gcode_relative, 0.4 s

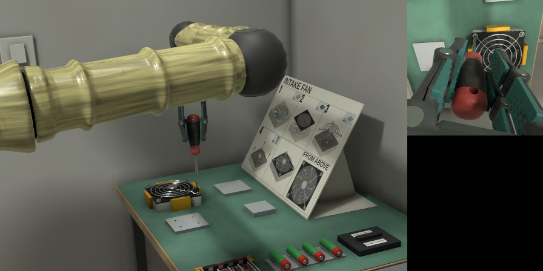R 766 122 197, 1 1 -100, -80 60 0, 31. Base. Camera -109 -1119 631, 57 78 -28, 80 -60 -6

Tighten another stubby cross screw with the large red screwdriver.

G91 G1 X-1.7 Y2.6 Z-0.2 A-0.1 B0.2 C-43.9 S0.0
